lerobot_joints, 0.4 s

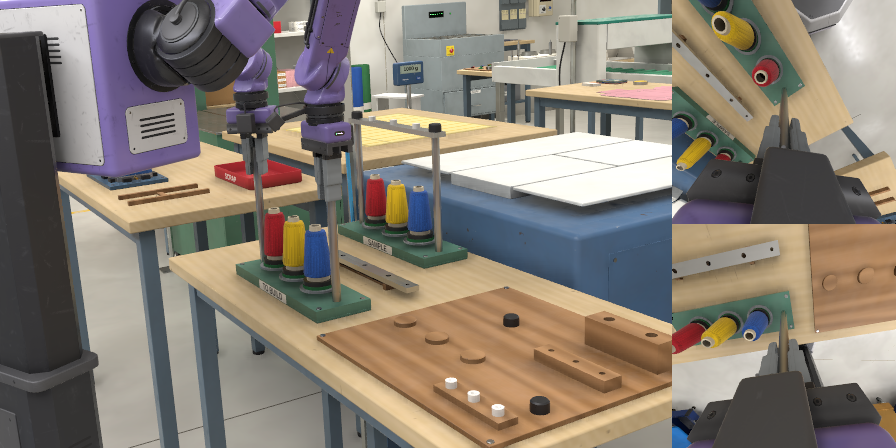R joints 142 26 21 127 -51 -44 94, 391 -195 212, 0 0 -100, -42 -91 0, 16. L joints 93 28 76 89 -60 -93 -73, 523 85 213, 0 0 -100, -32 95 0, 16. Torso joints 838. Base. Camera -784 -1088 534, 77 58 -25, 59 -81 -6
{"right_j1.pos": 141.7, "right_j2.pos": 26.5, "right_j3.pos": 20.9, "right_j4.pos": 127.4, "right_j5.pos": -51.1, "right_j6.pos": -44.2, "right_j7.pos": 94.3, "right_grip.pos": 17, "left_j1.pos": 92.6, "left_j2.pos": 28.0, "left_j3.pos": 76.4, "left_j4.pos": 89.4, "left_j5.pos": -59.5, "left_j6.pos": -92.7, "left_j7.pos": -72.6, "left_grip.pos": 17, "t1.pos": 838.3, "forward.pos": 0.0, "left.pos": 0.0, "turn_left.pos": 0.0}

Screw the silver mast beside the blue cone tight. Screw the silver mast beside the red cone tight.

{"right_j1.pos": 146.5, "right_j2.pos": 11.8, "right_j3.pos": 14.0, "right_j4.pos": 126.7, "right_j5.pos": -30.7, "right_j6.pos": -32.8, "right_j7.pos": 137.3, "right_grip.pos": 1, "left_j1.pos": 86.3, "left_j2.pos": 28.9, "left_j3.pos": 84.7, "left_j4.pos": 89.4, "left_j5.pos": -62.3, "left_j6.pos": -100.0, "left_j7.pos": -131.1, "left_grip.pos": 0, "t1.pos": 836.6, "forward.pos": -0.2, "left.pos": 0.0, "turn_left.pos": 0.0}
